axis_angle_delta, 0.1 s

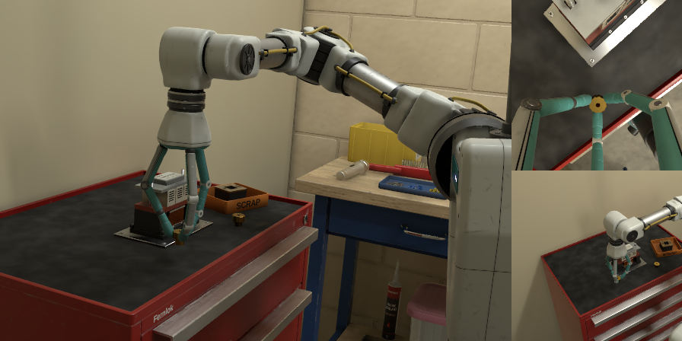R 493 -94 47, 0 0 -100, -99 -12 0, 18, tips 0 -14 199, 15 8 199, -13 8 199. Base. Camera 154 866 392, 22 -95 -22, -97 -24 7

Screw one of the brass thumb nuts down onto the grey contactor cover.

position: 1.1 -1.0 3.1; rotation: 0.01 0.01 1.00 8.4; gripper: 0.3; thumb: 0.0 1.2 -0.4; index: -1.7 -1.0 -0.7; middle: 1.6 -0.9 -0.7
base: 0.0 0.0 0.0
